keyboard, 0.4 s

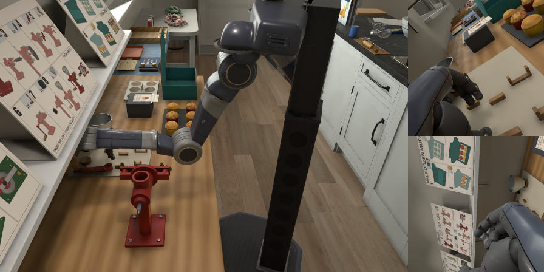R 104 396 1329, -35 -48 -80, -90 41 15, 29, tips 15 16 124, 15 77 125, 7 43 74, -10 40 66, -21 39 60. L -310 704 994, 6 95 30, 6 30 -95, 40, tips 15 -19 124, 23 -75 125, 6 -74 125, -10 -40 66, -22 -39 60. Base. Camera 781, 1 54 84, 100 -2 0

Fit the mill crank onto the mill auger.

R> x1 L> a20 f12 s33 k7 e5 l2
